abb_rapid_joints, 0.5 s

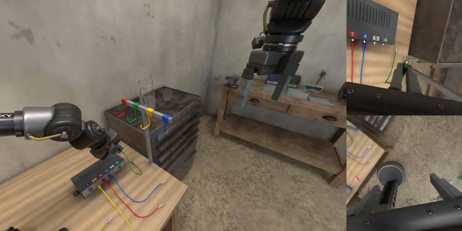R joints -11 147 39 107 -84 57 137, 391 -354 481, 0 0 -100, 0 -100 0, 110. L joints 109 21 -117 101 -45 -10 -154, 625 81 185, 45 -29 -84, 46 -73 50, 10. Torso joints 738. Base. Camera 136 -26 636, 81 -25 -53, -29 -96 0
T_ROB_R: MoveAbsJ [-11.3,146.7,39.0,106.8,-83.6,57.0,137.0], vmax, fine, tool0;
T_ROB_R: g_MoveTo 110.0;
T_ROB_L: MoveAbsJ [109.2,20.7,-116.6,101.4,-45.4,-10.1,-154.3], vmax, fine, tool0;
T_ROB_L: g_MoveTo 9.6;
Set_torso [738.0];
Set_base [0.0,0.0,0.0];

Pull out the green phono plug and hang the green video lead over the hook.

T_ROB_L: MoveAbsJ [110.9,35.1,-109.5,104.7,-30.1,-3.6,-161.9], vmax, fine, tool0;
T_ROB_L: g_MoveTo 0.0;
